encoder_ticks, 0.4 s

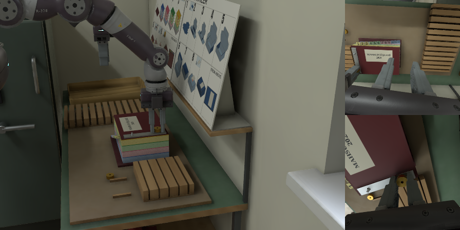R joints -6 68 9 56 -1 47 106, 588 -137 884, -1 -2 -100, 99 -16 -1, 21. L joints -16 25 16 96 0 43 9, 455 73 1056, 0 0 -100, 13 99 0, 36. Torso joints 788. Base. Camera 375 -1288 1391, 21 91 -37, 97 -23 -2
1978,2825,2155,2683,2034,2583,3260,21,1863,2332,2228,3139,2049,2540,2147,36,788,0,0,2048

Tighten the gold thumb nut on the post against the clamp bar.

1975,2831,2139,2696,2040,2577,3451,15,1865,2329,2233,3135,2049,2541,2145,36,788,0,0,2048
